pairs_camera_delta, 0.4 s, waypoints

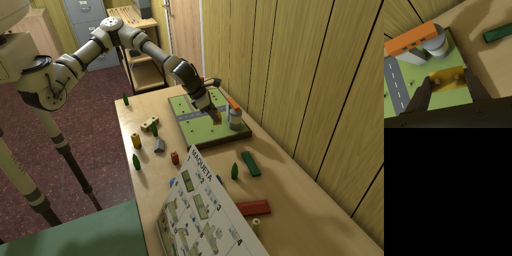R 96 -52 972, 56 63 54, 6 62 -78, 55. Base. Camera 686, -8 -78 -62

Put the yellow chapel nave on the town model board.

position x=-4 y=-84 z=+125 rotation rx=-0.6 ry=-6.6 rz=-5.4 grip=-9 | base forward=+0 left=+0 turn_left=+0.0
